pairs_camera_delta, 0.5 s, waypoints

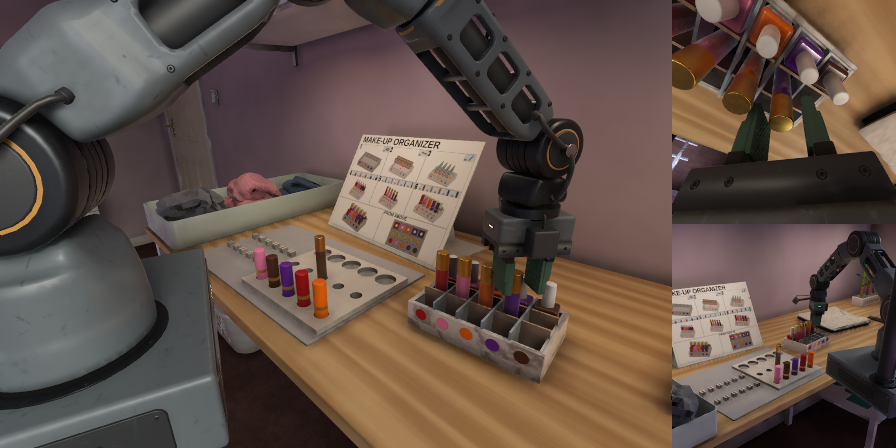R 260 82 488, 5 94 33, 100 -5 -1, 35. Base. Camera 358, -5 -94 -33

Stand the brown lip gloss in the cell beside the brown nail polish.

position x=-7 y=-29 z=-6 rotation rx=+0.0 ry=+0.0 rz=+0.1 | base forward=+0 left=+0 turn_left=+0.0
